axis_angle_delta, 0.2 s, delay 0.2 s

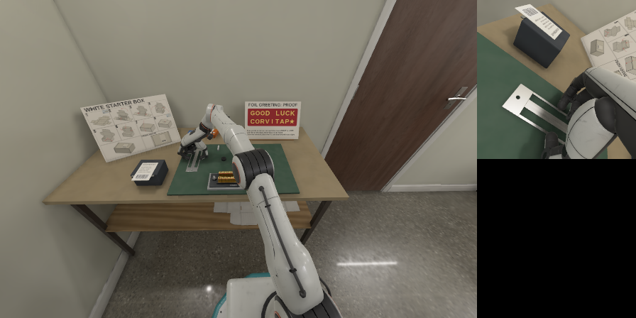R 722 367 13, 0 0 -100, 2 100 0, 30, tips 23 31 157, 23 102 158, 9 62 105, -14 57 93, -30 56 84. Base. Head -3 40. Camera 27 154 590, 77 -3 -64, -4 -100 0

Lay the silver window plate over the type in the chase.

position: 0.0 0.0 0.5; rotation: -0.96 -0.27 0.02 0.1; gripper: 1.5; thumb: 0.1 1.8 -0.5; index: 0.3 -1.8 -0.7; middle: 0.0 0.0 -0.7; ring: 0.0 0.0 -0.7; little: 0.1 0.1 -0.6
base: 0.0 0.0 0.0
